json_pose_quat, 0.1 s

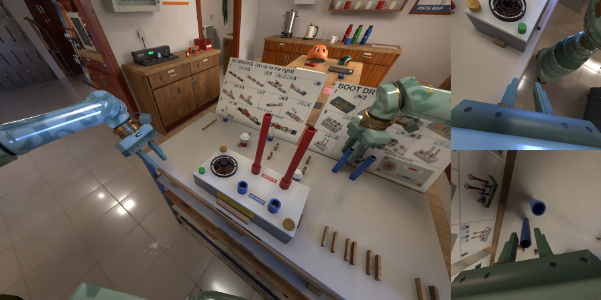R 597 -349 117, 0 0 -100, -100 -9 0, 34. L 452 294 111, -12 -53 -84, -98 21 0, 32. Base. Camera 157 14 493, 71 12 -70, 17 -98 0
{"right": {"position": [0.597, -0.349, 0.117], "rotation": [0.001, -0.737, 0.675, -0.001], "gripper": 0.034}, "left": {"position": [0.452, 0.294, 0.111], "rotation": [0.221, 0.602, -0.746, 0.178], "gripper": 0.032}, "base": [0.000, 0.000, 0.000]}

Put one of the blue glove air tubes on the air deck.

{"right": {"position": [0.597, -0.349, 0.108], "rotation": [0.002, -0.737, 0.675, -0.001]}, "left": {"position": [0.452, 0.294, 0.112]}}
